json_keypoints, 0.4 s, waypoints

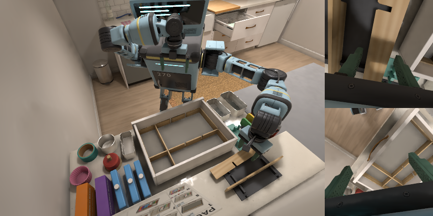R 293 59 363, 0 0 -100, 0 100 0, 110. L 555 443 144, 2 3 -100, -73 -68 -4, 61. Base. Camera 957 198 802, -65 -21 -73, -26 97 -6
{"right": {"points": [293.2, 59.2, 482.8, 293.1, -5.8, 362.7, 293.2, 124.2, 362.8]}, "left": {"points": [552.5, 439.2, 264.3, 525.9, 415.1, 142.9, 584.8, 470.5, 145.9]}, "base": [0.0, 0.0, 0.000]}

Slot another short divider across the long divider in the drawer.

{"right": {"points": [292.9, 59.1, 483.2, 293.0, -5.9, 363.2, 292.9, 124.1, 363.2]}, "left": {"points": [552.6, 439.2, 247.9, 526.1, 414.9, 126.5, 585.0, 470.4, 129.6]}, "base": [0.1, -0.1, 0.000]}
